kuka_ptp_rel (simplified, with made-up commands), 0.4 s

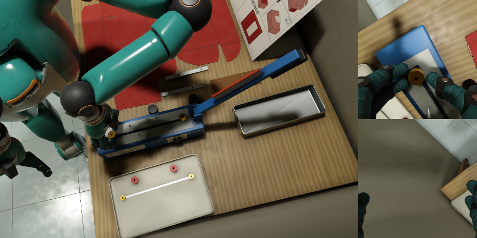R joints 121 41 -83 110 101 -107 -18, 392 -91 285, 20 -43 -88, -27 84 -48, 126, tips 0 -75 146, 12 74 147, -12 74 147. L joints 83 57 -75 131 -99 84 -143, 326 122 98, 1 0 -100, -58 81 -1, 24, tips 0 21 145, 12 -20 146, -12 -20 147. Torso joints 474. Base. Camera 643 172 829, -30 17 -94, 58 81 -5

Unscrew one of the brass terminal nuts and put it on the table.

L: PTP_REL {A1 0.12, A2 0.36, A3 -0.25, A4 -0.02, A5 0.21, A6 -0.61, A7 -14.10}
L: GRIP(10.4)
L: SET_thumb({thumb_x 0.0, thumb_y -4.5, thumb_z 1.3})
L: SET_index({index_x 0.0, index_y 6.3, index_z 1.4})
L: SET_middle({middle_x 0.0, middle_y 4.2, middle_z 0.6})
